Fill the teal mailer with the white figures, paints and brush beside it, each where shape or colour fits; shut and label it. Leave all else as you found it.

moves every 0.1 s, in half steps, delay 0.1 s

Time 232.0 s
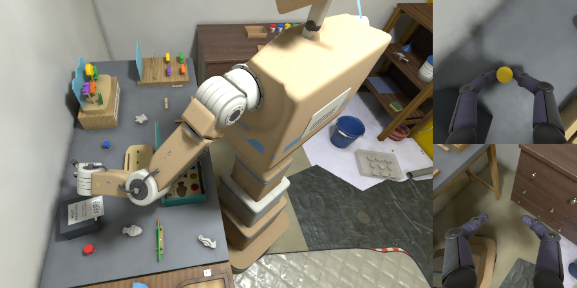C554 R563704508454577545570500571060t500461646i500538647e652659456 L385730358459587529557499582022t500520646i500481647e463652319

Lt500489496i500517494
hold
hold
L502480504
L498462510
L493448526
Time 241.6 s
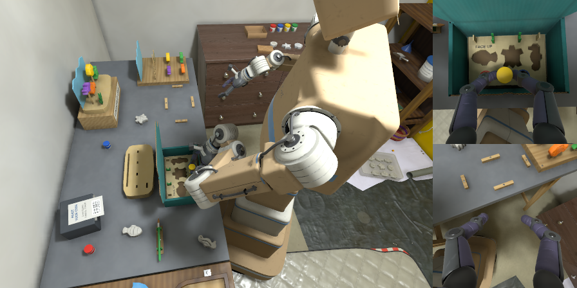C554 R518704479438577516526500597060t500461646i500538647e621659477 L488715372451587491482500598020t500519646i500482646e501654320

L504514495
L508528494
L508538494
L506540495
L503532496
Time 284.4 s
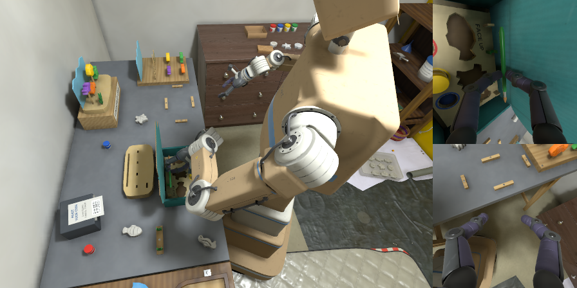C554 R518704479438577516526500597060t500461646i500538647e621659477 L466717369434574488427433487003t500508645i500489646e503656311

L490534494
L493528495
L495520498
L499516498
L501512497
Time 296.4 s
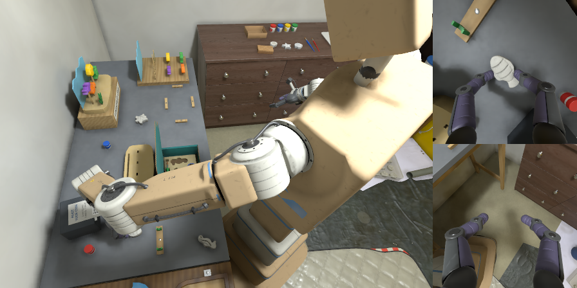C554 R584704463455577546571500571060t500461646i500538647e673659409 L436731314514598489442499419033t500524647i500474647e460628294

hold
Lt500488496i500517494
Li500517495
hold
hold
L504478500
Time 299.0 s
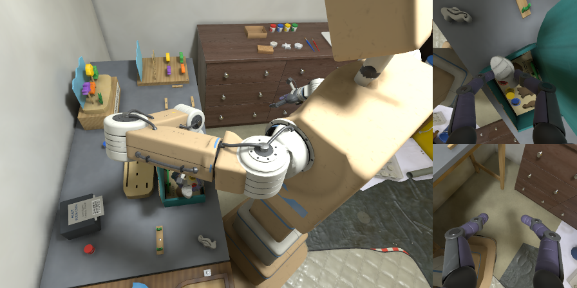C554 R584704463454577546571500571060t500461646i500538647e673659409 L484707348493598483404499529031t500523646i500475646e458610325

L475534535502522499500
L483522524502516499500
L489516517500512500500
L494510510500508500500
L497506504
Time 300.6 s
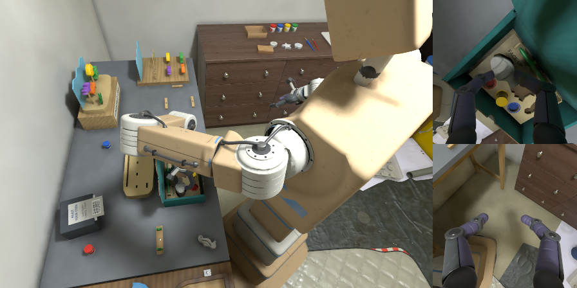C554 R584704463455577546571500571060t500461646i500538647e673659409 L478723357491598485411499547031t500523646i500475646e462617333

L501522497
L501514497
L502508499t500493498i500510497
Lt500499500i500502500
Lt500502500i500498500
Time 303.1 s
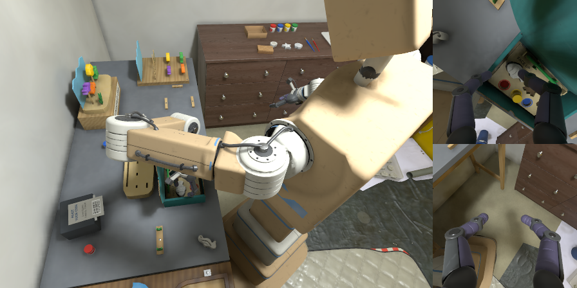C554 R584704463454577545571500571060t500461646i500538647e673659409 L481712345490599488422500563048t500532646i500468647e457611324

L494502393501542497500e484510382
L478510392502538499500e497514351
L462512400501534502500e511504337
L447508406502536504500
L433504422503536505500
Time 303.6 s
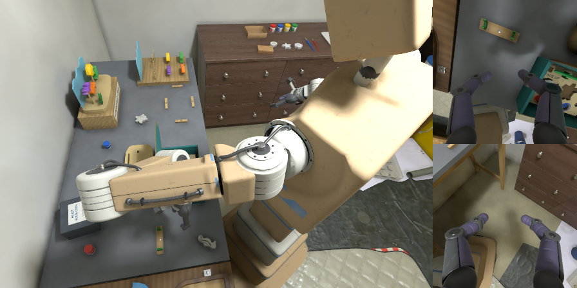C554 R584704463454577546571500571060t500461646i500538647e673659409 L478713317488599494450499587048t500532646i500468647e456613289

L418500441503536505500
L404496457504536507500
L398494472504534507500
L392494474502532508500
L392494479500530509500
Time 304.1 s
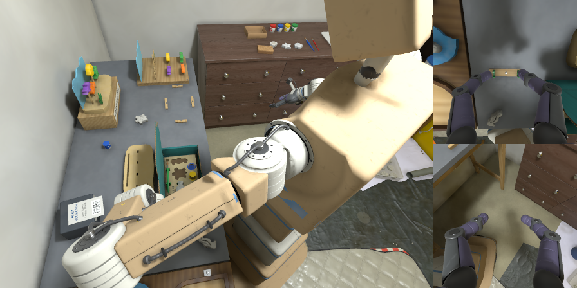C554 R584704463455577546571500571060t500461646i500538647e673659409 L454714303482598501479496598048t500532646i500468647e466605262

L392496482498528510500
L392498483497524508500
L392500486496524509500
L397500488496522509500
L408498487496520509500
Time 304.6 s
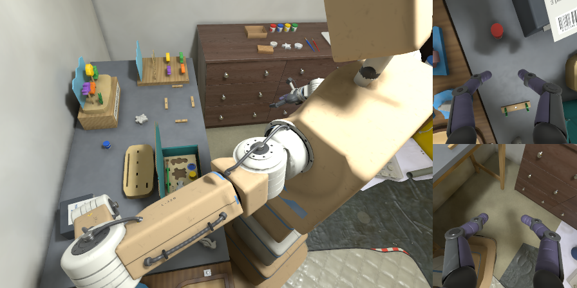C554 R584704463455577546571500571060t500461646i500538647e673659409 L424714298477597504504497600048t500532646i500468647e465605263

L427498488496516506500
L449498493498512505500
L476498497
hold
L502496499498500501500
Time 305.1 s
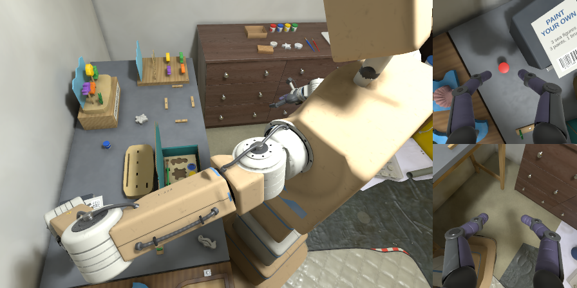C554 R584704463455577546571500571060t500461646i500538647e673659409 L406714296473596506517499598048t500532646i500468647e461608270

hold
L504498500
L504498500
hold
hold
L504508500e490502521
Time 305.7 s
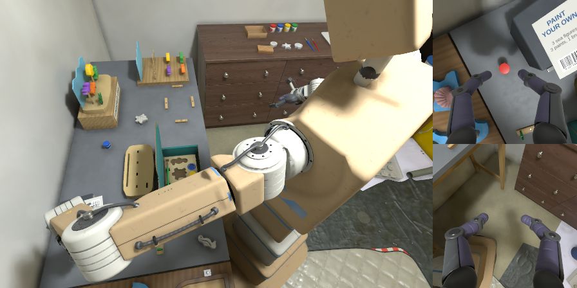C554 R584704463455577546571500571060t500461646i500538647e673659409 L406714296473596505517500598048t500532646i500468647e461608271

L504524498
L501532497500498500500
L503538496
L502536499
L500530500
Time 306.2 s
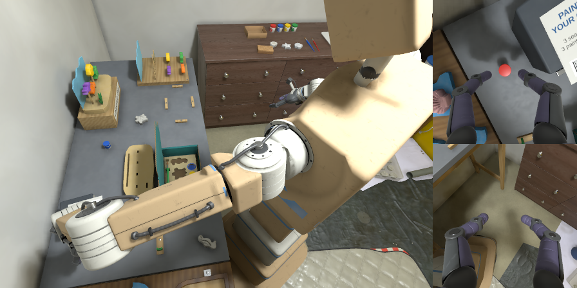C554 R584704463455577546571500571060t500461646i500538647e673659409 L406721296473596505516500599048t500532646i500468647e459611276

L498524501
L500520500
L502510499
hold
hold
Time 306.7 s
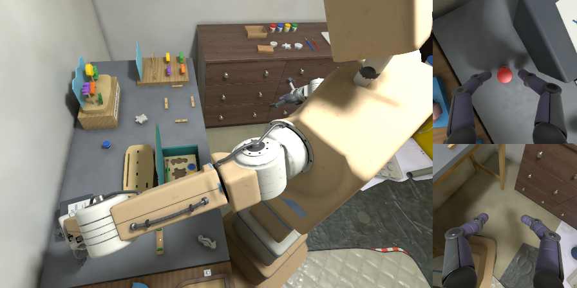C554 R584704463455577546571500571060t500461646i500538647e673659409 L405728296473596505516500599048t500532646i500468647e459617280

Lt500497500i500503500
Lt500495500i500505500
hold
Lt500495500i500505500
Lt500495500i500505500
Lt500495500i500505500
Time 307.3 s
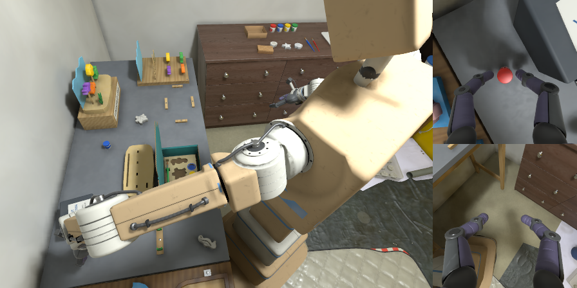C554 R584704463455577546571500571060t500461646i500538647e673659409 L405728296473596505516500599038t500527646i500472647e459617280

Lt500495500i500505500
Lt500495500i500505500
Lt500495500i500505500
Lt500495500i500505500
Lt500497499i500504499
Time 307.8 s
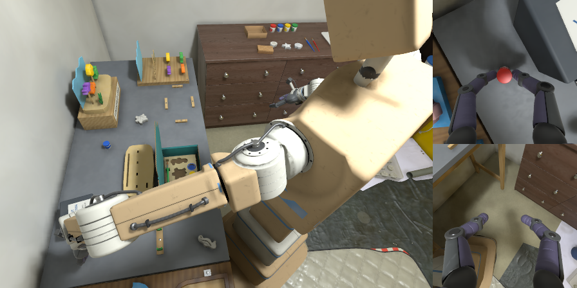C554 R584704463455577546571500571060t500461646i500538647e673659409 L405728296473596505516500599025t500520646i500479647e459617280

Lt500494497i500510496
Lt500490496i500517494
Li500516494
Lt500489496i500516494
hold
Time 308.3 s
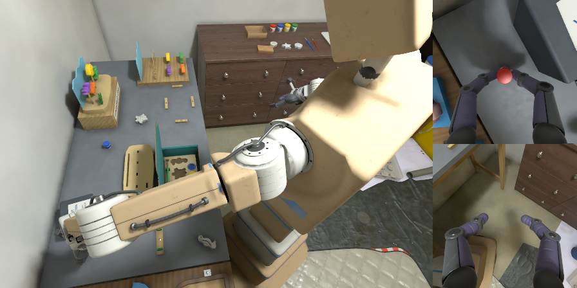C554 R584704463455577546571500571060t500461646i500538647e673659409 L405728296473596505516500599022t500519646i500481646e459617280

Li500515495
hold
L508484503
L514466509500502500500
L528452519500506500500
L544448533500508500500
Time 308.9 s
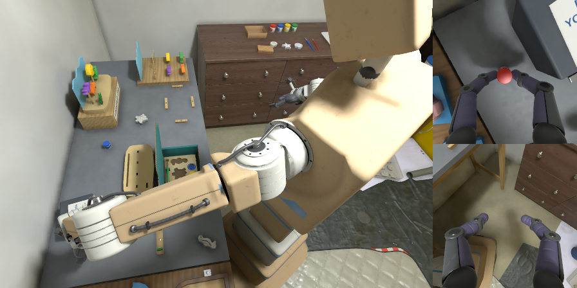C554 R584704463455577546571500571060t500461646i500538647e673659409 L406725297473596505517500599021t500519646i500481646e459614278

L561452549500512500500
L573458564500516500500
L575464572500518500500
L574470579500520500500
L573478577499518498500
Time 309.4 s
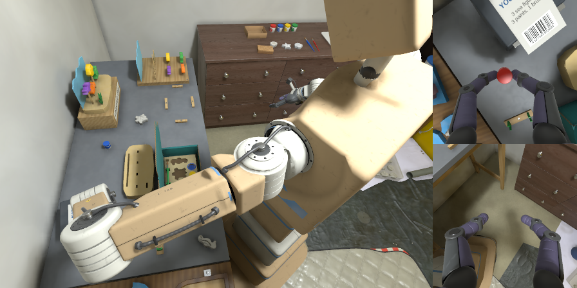C554 R584704463455577546571500571060t500461646i500538647e673659409 L422714311473596508529500596021t500519646i500481646e461607270

L571482576501516497500
L562488565501514497500
L552494549499510498500e483504545
L533498528e485498537
hold
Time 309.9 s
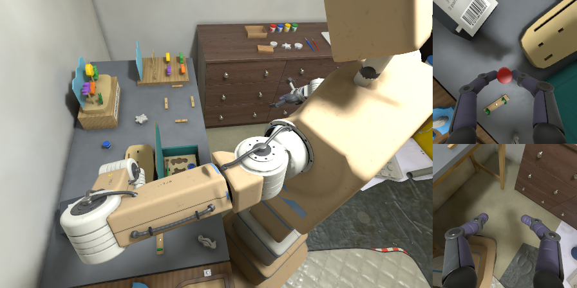C554 R584704463455577546571500571060t500461646i500538647e673659409 L438710329475596511542500591021t500519646i500481646e458607277

L504498500502500499500
hold
hold
hold
B502498506
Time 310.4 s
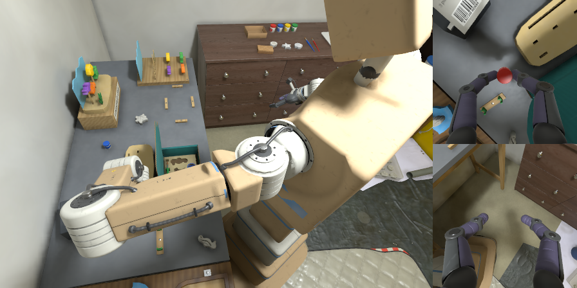C554 R584704463455577546571500571060t500461646i500538647e673659409 L440710330476596512542500591021t500519646i500481646e458607279

B505495518
B509491532
L501496502 B514487545
B518484557
B520482565
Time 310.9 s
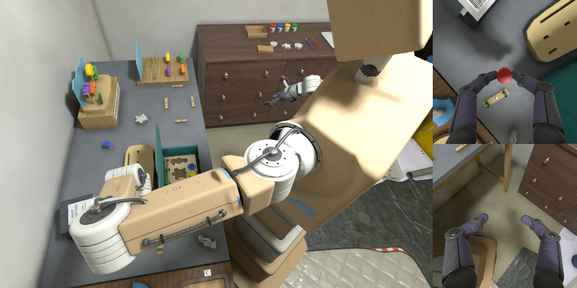C554 R574703467451576542564500577060t500461646i500538647e667659422 L442710322475596510534499594021t500519646i500481646e464607274

B522480572
B525477576
B524478574
B521481567
R513508491 L510500493500502500500 B517484560
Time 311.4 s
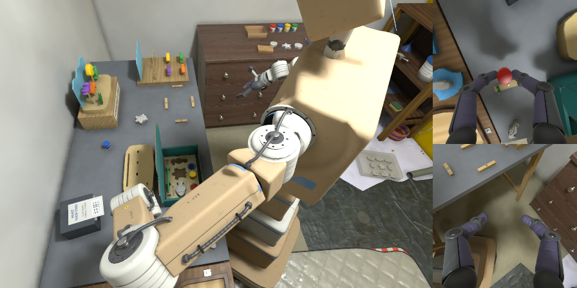C554 R540703478442577527542500591060t500461646i500538647e648657455 L451710303473596502508500600021t500519646i500481646e489606256

B514487550
B512491537
B508494523
R504494495 B503497509
R514490493
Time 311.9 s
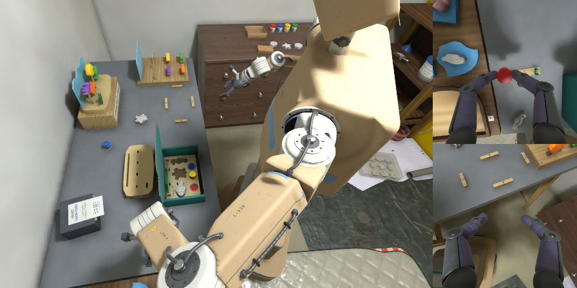C554 R519705478438577517527500596060t500461646i500538647e622660475 L459710292474597498492500600021t500519646i500481646e501607256

hold
hold
hold
hold
hold
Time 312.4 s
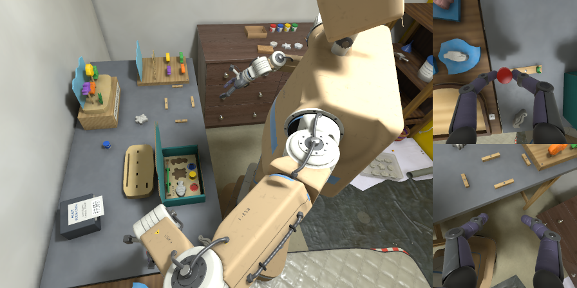C554 R520704478438577517526500596060t500461646i500538647e622660475 L460710291474596498492500600021t500519646i500481646e501607256

hold
hold
hold
L509494522500502500500
L521490545500506500500
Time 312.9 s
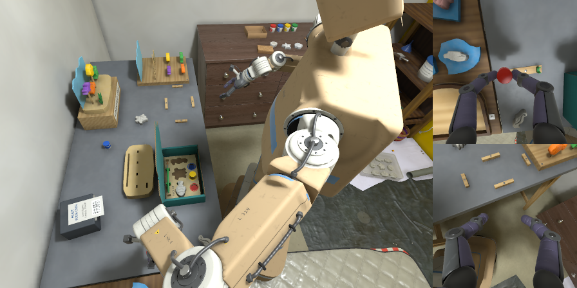C554 R520704478438577517526500596060t500461646i500538647e623659475 L461710290473596498492500600021t500519646i500481646e501607255

L529488566501508497500
L537486580501508497500
L543482588502508499500
L548482590502508499500
L549484587503508501500e452504565
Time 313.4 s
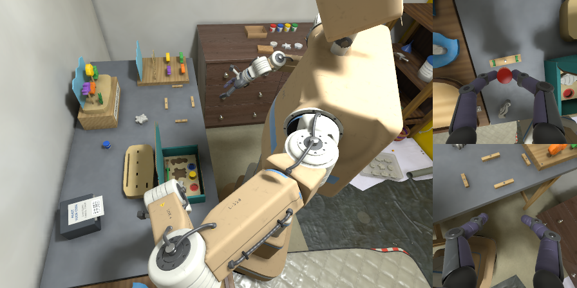C554 R520704478438577517526500596060t500461646i500538647e623660475 L469707309474597501499499600021t500519646i500481646e494608264

L548484590503508501500e448502578
L545488592503510501500
L543494593502512499500
L539506593502512499500
L536514592500512500500
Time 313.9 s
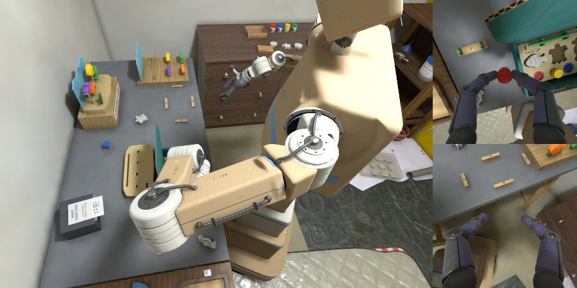C554 R520704478438577517526500596060t500461646i500538647e623659475 L481705333474596505508497600021t500519646i500481646e481610286

L530520581498508501500
L525522566496506502500
L523522553496506502500
L518518540
L515512528499502503500
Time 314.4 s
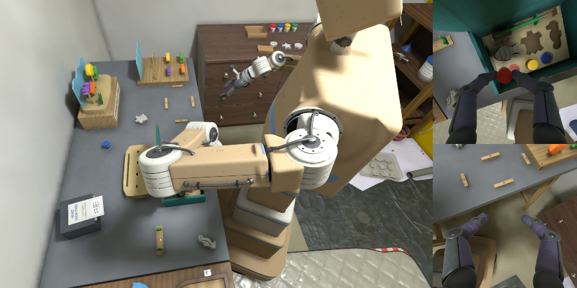C554 R520704478438577517526500596060t500461646i500538647e623659475 L488710354474596505516499599021t500519646i500481646e479618312

L510508520
L506506512500502500500
L505502504
L503500501
hold
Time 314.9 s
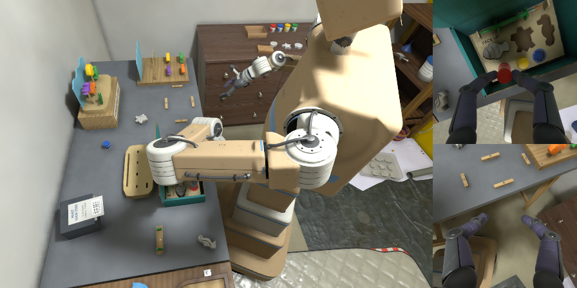C554 R520704478438577517526500596060t500461646i500538647e623659475 L490713359473596505517500599021t500519646i500481646e480620319

hold
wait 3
L500498496
L499498494
hold
hold
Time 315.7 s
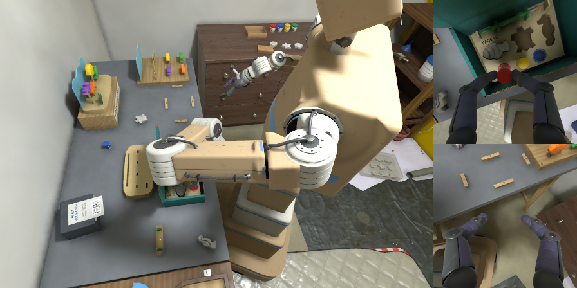C554 R520704478438577517526500596060t500461646i500538647e623659475 L490713359473596505517500599021t500519646i500481646e480621319

hold
L504512498e504504507
L504530498499500503500
L503540496
L503538496
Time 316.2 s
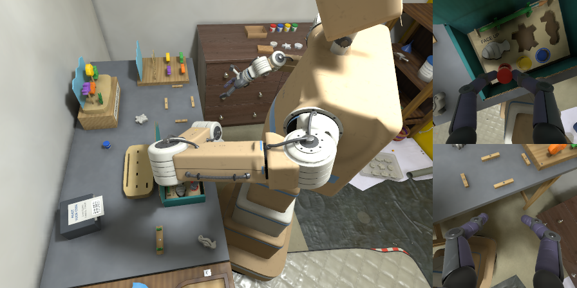C554 R520704478438577517526500596060t500461646i500538647e623660475 L490718359472596504517500599021t500519646i500481646e481622320

L503532496
L504524498
L502516499
L502510499t500492497i500511496
L501504497t500497499i500504499
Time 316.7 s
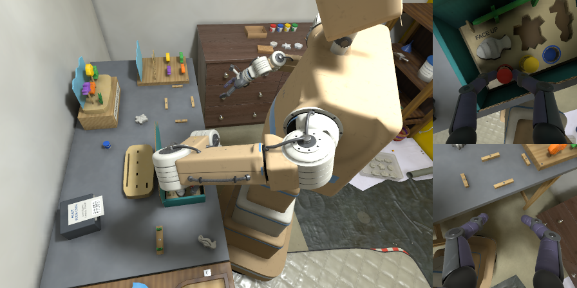C554 R520704478438577517526500596060t500461646i500538647e623659475 L490726359472596504517501599021t500519646i500481646e483628319

L501500497t500501500i500499500
L501498497500498500500t500503500i500497500
Lt500504500i500496500
hold
hold
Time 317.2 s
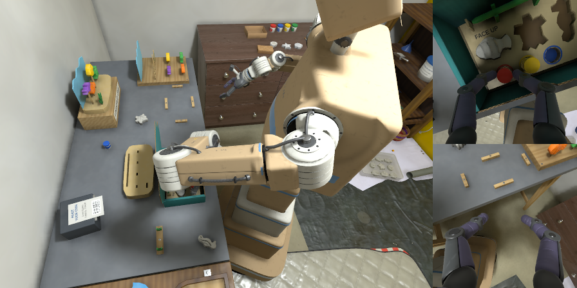C554 R520704478438577517526500596060t500461646i500538647e623659475 L490726358472596504516501599029t500523646i500477646e483628319

Lt500501500
Lt500501500
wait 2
R480500483502498499500 L501478497
R458504467503498496500 L502458495
R438506453505498493500 L498448483
R424508445505496493500 L494448467497498499500
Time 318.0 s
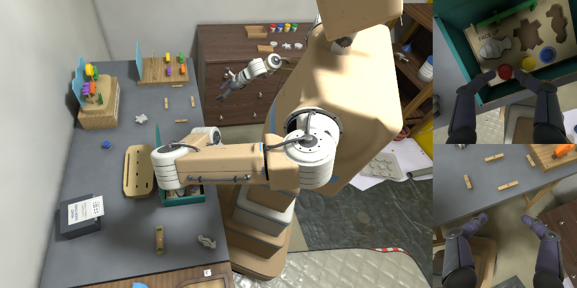C554 R514705474439577517525498597060t500461646i500538647e618663473 L490721358472596504516500599032t500525646i500476646e482626319

R417508439505496493500e396514499 L489458443496494500500
R417508439505496493500e391504507 L485470422496490500500
R434504451505496493500e409500497 L482482408494490501500
R449502459504496495500 L481488397493488499500
R474500475 L478492396492486502500
